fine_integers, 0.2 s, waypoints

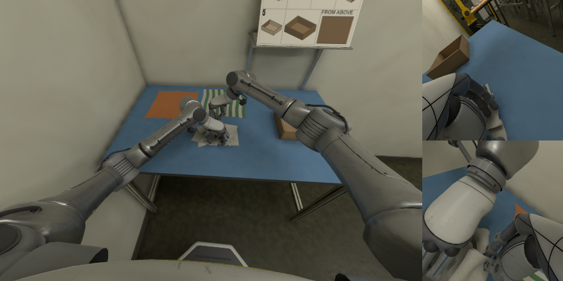R 722 27 874, -2 0 -100, 0 100 0, 0, tips 18 47 132, 26 59 136, 6 43 131, -11 51 132. L 623 24 817, 1 -1 -100, -9 100 -1, 43, tips 14 -22 134, 25 -83 136, 7 -79 136, -11 -71 132. Base. Head 5 50. Camera 133 7 1415, 64 6 -77, 9 -100 0
72160,2743,87425,72,-31213,25,0,1815,4726,13245,2646,5940,13649,577,4334,13092,-1110,5133,13154,62260,2404,81673,-1403,31312,-102,4254,1390,-2211,13400,2547,-8274,13593,678,-7895,13553,-1085,-7050,13161,0,0,0,864,8713

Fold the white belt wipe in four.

72185,2753,87412,70,-31209,32,0,2215,7902,11503,2021,3537,12485,520,4005,12890,-1109,5151,13163,62217,2858,81276,-1430,31339,24,3310,1490,-2611,13400,2446,-7583,13542,678,-7346,13503,-1085,-6456,13161,0,-2,-3,865,8707
